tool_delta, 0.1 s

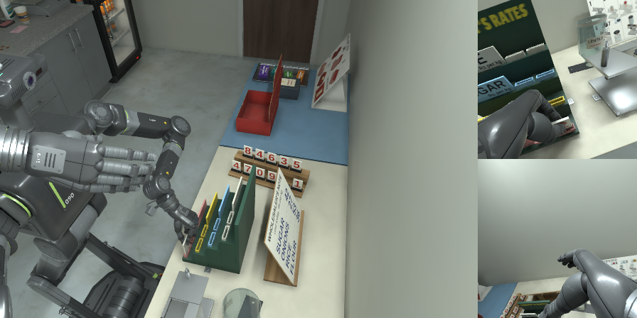R -200 376 409, 40 60 70, 88 -3 -48, 96, tips 15 -12 123, 21 106 124, 4 106 125, -13 107 122, -28 104 102. L -197 1023 638, -7 94 -33, -99 -1 17, 0, tips 15 -37 125, 16 -52 126, 6 -45 64, -10 -42 57, -22 -41 52. Base. Camera 1106, -1 70 72, 100 1 0

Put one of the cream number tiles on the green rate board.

R500500500 L499500506500500500501t502490497i500503499m500500500r500501501l501501501 B500500500
